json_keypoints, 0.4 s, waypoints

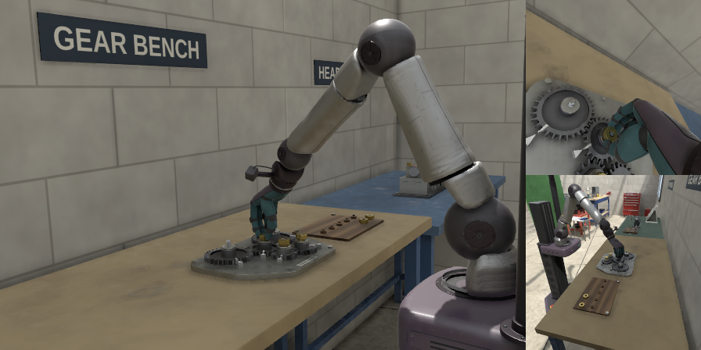R 590 -76 913, 0 0 -100, 95 -32 0, 20, tips 14 30 124, 21 66 125, 4 64 125, -12 61 121, -27 63 109. Base. Camera -191 924 1241, 61 -78 -14, -79 -61 -3
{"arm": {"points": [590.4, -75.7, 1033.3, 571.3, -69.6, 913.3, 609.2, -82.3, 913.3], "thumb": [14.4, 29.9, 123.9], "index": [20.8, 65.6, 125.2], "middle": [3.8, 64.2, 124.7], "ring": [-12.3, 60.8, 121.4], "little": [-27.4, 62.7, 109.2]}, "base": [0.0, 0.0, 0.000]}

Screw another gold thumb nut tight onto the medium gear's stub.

{"arm": {"points": [590.4, -76.9, 1032.5, 579.6, -71.1, 912.5, 601.6, -82.5, 912.6], "thumb": [19.4, 61.9, 109.9], "index": [19.9, 46.6, 118.2], "middle": [3.9, 56.3, 121.8], "ring": [-12.3, 61.5, 121.4], "little": [-27.6, 63.4, 109.2]}}
